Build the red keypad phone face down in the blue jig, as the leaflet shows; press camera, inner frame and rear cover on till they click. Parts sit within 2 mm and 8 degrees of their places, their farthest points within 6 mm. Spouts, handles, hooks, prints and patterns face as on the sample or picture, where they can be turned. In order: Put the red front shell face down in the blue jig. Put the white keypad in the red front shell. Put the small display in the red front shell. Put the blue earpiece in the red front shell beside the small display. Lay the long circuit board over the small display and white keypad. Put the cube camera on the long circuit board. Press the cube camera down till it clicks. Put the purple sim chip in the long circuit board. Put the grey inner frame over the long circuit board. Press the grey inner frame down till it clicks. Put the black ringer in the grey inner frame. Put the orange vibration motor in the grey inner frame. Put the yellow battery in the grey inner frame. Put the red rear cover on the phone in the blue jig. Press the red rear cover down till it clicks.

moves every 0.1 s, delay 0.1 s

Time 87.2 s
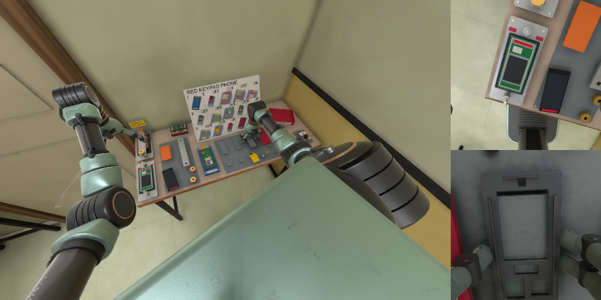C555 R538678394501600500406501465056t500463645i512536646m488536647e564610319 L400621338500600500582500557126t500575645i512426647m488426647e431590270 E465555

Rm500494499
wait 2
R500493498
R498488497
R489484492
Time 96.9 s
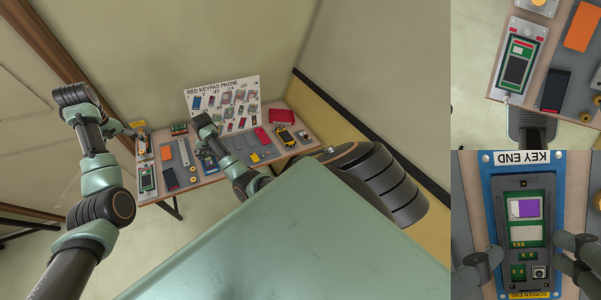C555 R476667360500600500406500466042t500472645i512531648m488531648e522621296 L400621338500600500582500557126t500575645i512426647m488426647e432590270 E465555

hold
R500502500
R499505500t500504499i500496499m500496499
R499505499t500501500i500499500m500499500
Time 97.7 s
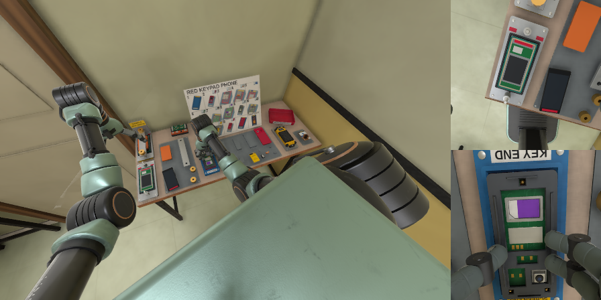C555 R475670361500600500406500466032t500475645i512524646m488524646e521621296 L400621338500600500582500557126t500575645i512426647m488426647e432590270 E465555

R501509499
R501511499i500502501m500502501
R501513499
R501514499t500499501i500503502m500503502
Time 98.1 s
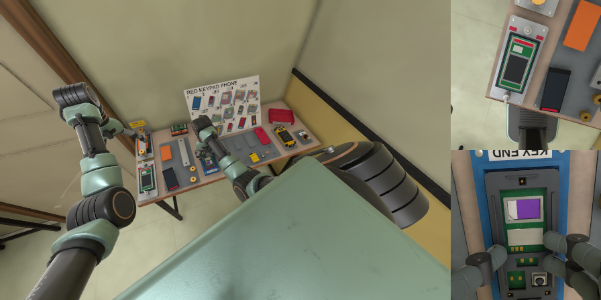C555 R475672362499600500406500466031t500475645i512523646m488523646e521621298 L400621338500600500582500557126t500575645i512426647m488426647e431590271 E465555

hold
Ri500505502m500505502
Ri500506502
R502512499t500498501i500508502m500508502
R502508499i500509502m500509502
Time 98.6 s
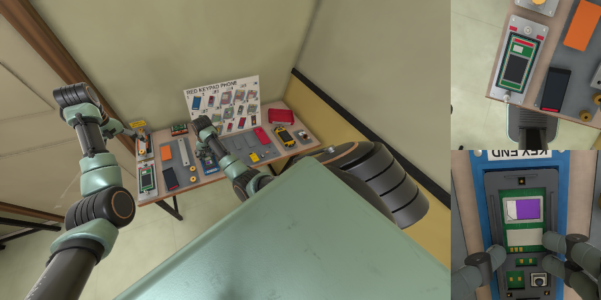C555 R474672362499600500406499465031t500474645i512522645m488522646e521621299 L400621339500600500582500557126t500575645i512426647m488426647e431590271 E465555

R501503498500500499500i500510502m500510502
R501498498i500510503
R500493498t500497502i500510503m500510503
R499488498t500498500
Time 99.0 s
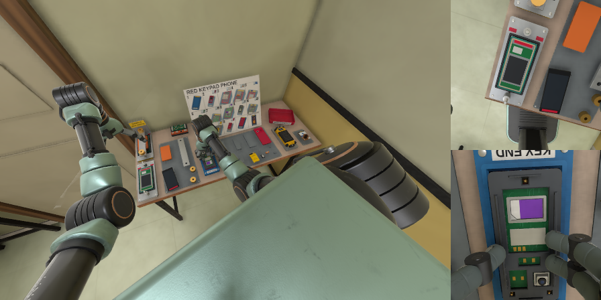C555 R475671361500600500406500465036t500473646i512526647m488526646e522621296 L400621338500600500582500557126t500575645i512426647m488426647e431589270 E465555

R499487497t500500499m500505501
R500491498t500501499i500497499m500496499
Ri500494498m500494498
hold
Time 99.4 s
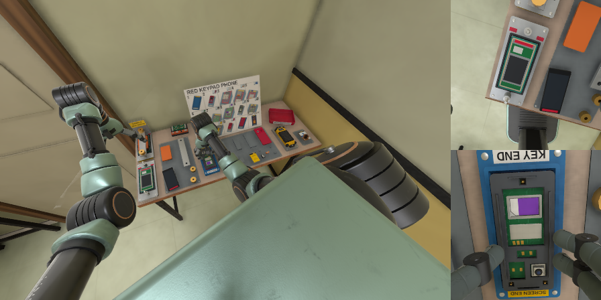C555 R475667361500600500406500465042t500472645i512531648m488531648e521621297 L400621338500600500582500557126t500575645i512426647m488426647e432590270 E465555

R501499499
hold
hold
Rt500493502i500506502m500506502
R500499499t500481504i500521504m500521504
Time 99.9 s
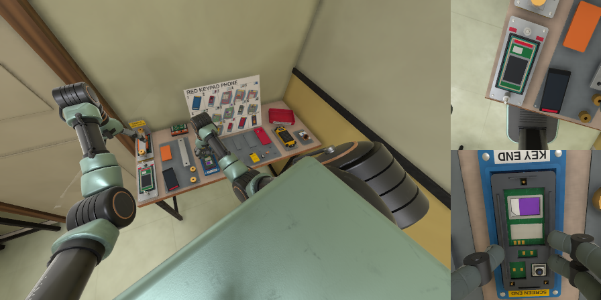C555 R475667361500600500406500465038t500472646i512527647m488527647e521621296 L400621338500600500582500557126t500575645i512426647m488426647e432590270 E465555

Rt500463502i500532502m500532502
Rt500461498i500539498m500539498
Rt500474497
Rt500487497
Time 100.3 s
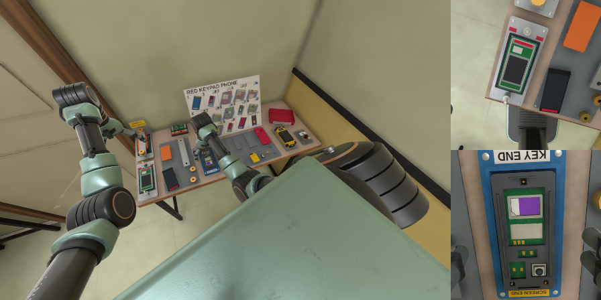C555 R475667361500600500406500465113t500434648i512564649m488564649e521621296 L400621338500600500582500557126t500575645i512426647m488426647e432590270 E465555

Rt500493498i500506498m500506498
hold
R501499499t500503499i500497499m500497499
R505499499t500513500i500488500m500488500
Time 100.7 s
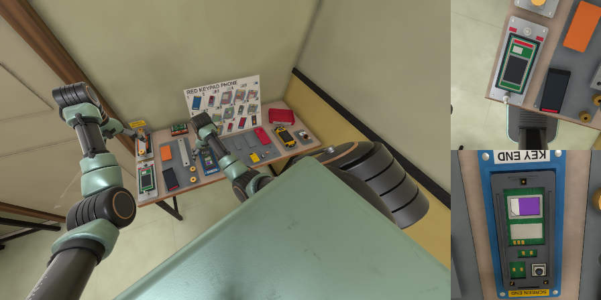C555 R475667361500600500406500465126t500424645i512574647m488573647e521621296 L400621338500600500582500557126t500575645i512426647m488426647e432590270 E465555

R510499500i500488500m500488500
R517498500t500510500i500489500m500489500
R522498500t500507500i500489500m500489500
R525499501500501500500t500506500i500489500m500489500
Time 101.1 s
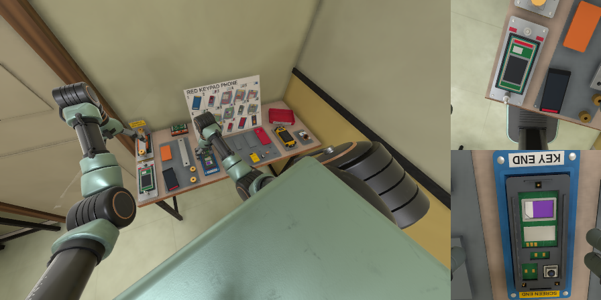C555 R480667361500600500406500465103t500439646i512559647m488559647e525622296 L400621338500600500582500557126t500575645i512426647m488426647e432590270 E465555

R526499501t500505500i500489500m500489500
R525499501t500506500i500489498m500489498
R525499501t500507499i500489493m500488493
R525499501500501500500t500509500i500488488m500488488
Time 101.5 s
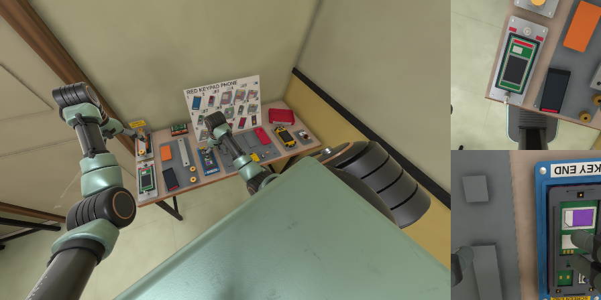C555 R491667362500600500406500466082t500446646i512545646m488545646e534624297 L400621338500600500582500557126t500575645i512426647m488426647e431590270 E465555

R525499500t500509498i500488486m500488486
R525499500500501500500t500509494i500489490m500489490
R526499501t500509491i500490495m500490495
R526499501500501500500t500510488i500490499m500491499
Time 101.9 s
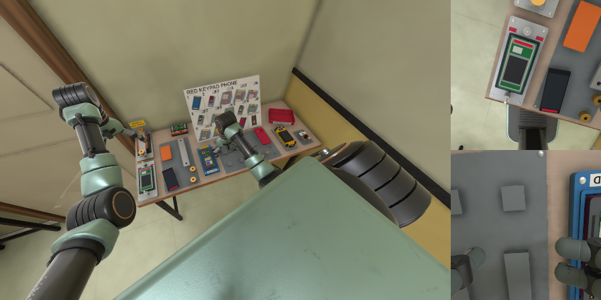C555 R501667363500600500405500467055t500458642i512529631m488529631e545624298 L400621338500600500582500557126t500575645i512426647m488426647e431590270 E465555

R526500501t500511489i500489500m500489500
R524500501500501500500t500509493i500495500m500495500
R525500500t500507497i500495500m500495500
R525499500t500506500m500497500
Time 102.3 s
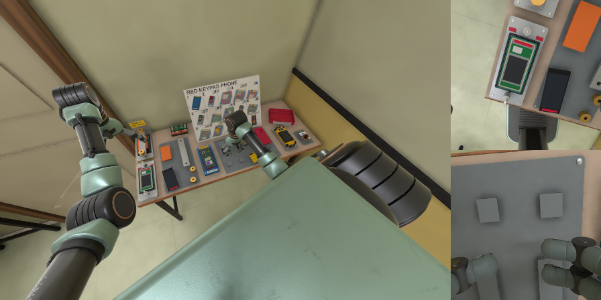C555 R512667363500600500405500469032t500470630i512520631m488520631e557623300 L400621338500600500582500557126t500575645i512426647m488426647e431590270 E465555

R525500501500501500500t500505500
R525500501t500507500
R526500501t500506500
R525500500500501500500t500505500
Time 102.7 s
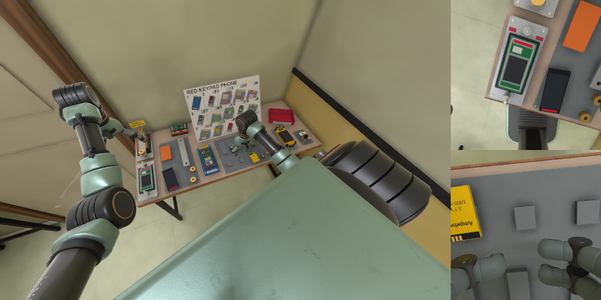C555 R523667364500600500405500470022t500478630i512517631m488517631e569620301 L400621338500600500582500557126t500575645i512426647m488426647e431590270 E465555

R525500500t500501499i500498499m500499499
R525501501t500502498i500497499m500497499
R525501501500501500500t500501500i500499500m500499500
R526501500t500502500i500501500m500501500
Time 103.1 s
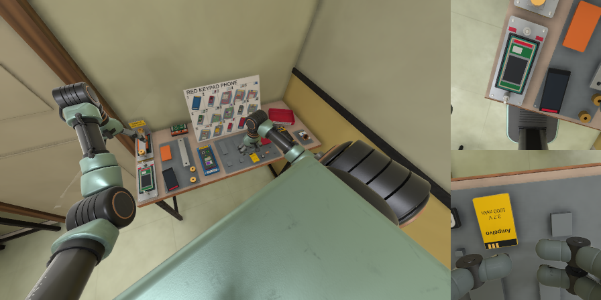C555 R533668365500600500404500471017t500481629i512515630m488515630e581614302 L400621338500600500582500557126t500575645i512426647m488426647e431590270 E465555

R526501500t500501501
R526502501
R524502501500501500500
R524503500
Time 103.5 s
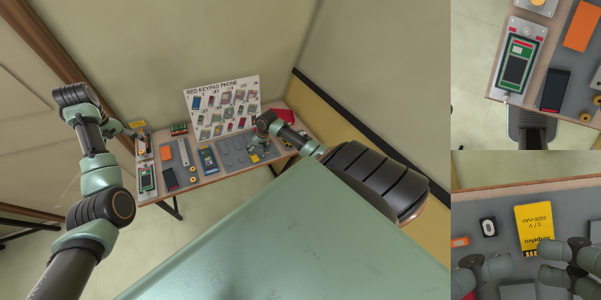C555 R544669366500600500404500472017t500482630i512516630m488517630e592606303 L400621338500600500582500557126t500575645i512426647m488426647e431590270 E465555

R523505500
R517508500
R509510499
R502507498
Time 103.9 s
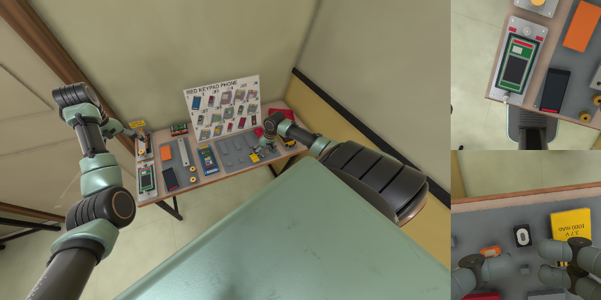C555 R552673367500600500404500472017t500482630i512517630m488517630e599599304 L400621338500600500582500557126t500575645i512426647m488426647e431590270 E465555

R500502498
hold
hold
R500504499
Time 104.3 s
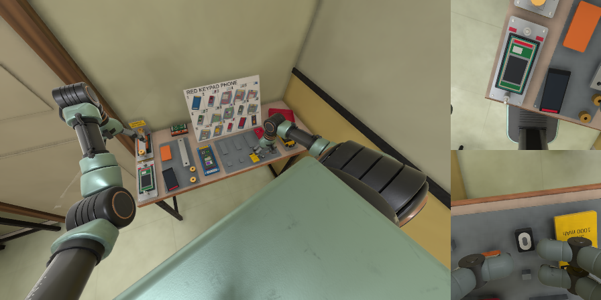C555 R553674366500600500404500472017t500482630i512517630m488517630e599600303 L400621338500600500582500557126t500575645i512426647m488426647e431590270 E465555

R500510499
R500511499
R500509499
R499505499501500499500
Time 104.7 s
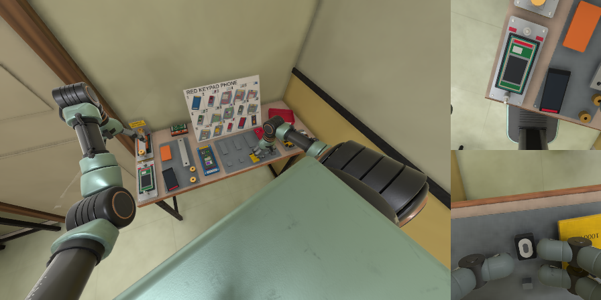C555 R553678366500600499404500472017t500482630i512517630m488517630e597602302 L400621338500600500582500557126t500575645i512426647m488426647e431590270 E465555

R500502499
hold
R500499498
hold
hold
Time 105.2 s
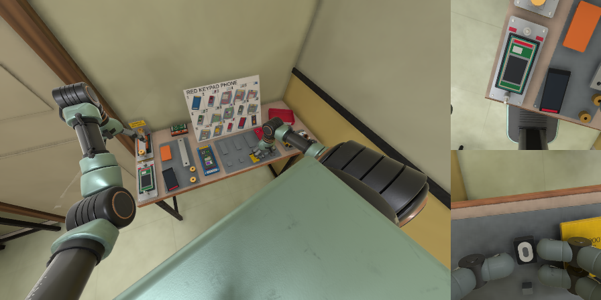C555 R553679366501600500404501472017t500482630i512517630m488517630e595604301 L400621338500600500582500557126t500575645i512426647m488426647e431590270 E465555

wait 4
R499499498
hold
hold
R500498499
Rt500505500i500495500m500496500
hold
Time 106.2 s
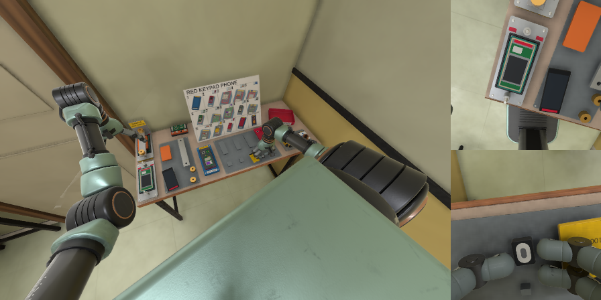C555 R552679366501600500404501472017t500482630i512516630m488517630e595604301 L400621338500600500582500557126t500575645i512426647m488426647e431590270 E465555

Rt500505500i500495500m500496500
Rt500501500i500498500m500495500
Rt500499500i500500499
Ri500500499m500495500
